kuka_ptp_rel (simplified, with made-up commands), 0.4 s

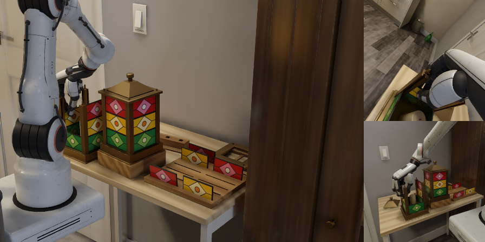R joints -29 5 122 40 55 -117, 396 357 147, 0 7 -100, -9 99 7, 2, tips 20 55 177, 34 77 178, 9 78 178, -15 61 79, -31 60 72. Torso joints 477. Base. Camera -649 -1172 850, 68 63 -38, 69 -73 1

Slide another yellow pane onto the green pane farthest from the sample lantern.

PTP_REL {A1 0.16, A2 -1.41, A3 -1.90, A4 -2.82, A5 1.73, A6 3.67}
GRIP(7.7)
SET_thumb({thumb_x -0.3, thumb_y -2.7, thumb_z 0.4})
SET_index({index_x 0.1, index_y 3.5, index_z 0.2})
SET_middle({middle_x 0.1, middle_y 3.6, middle_z 0.4})
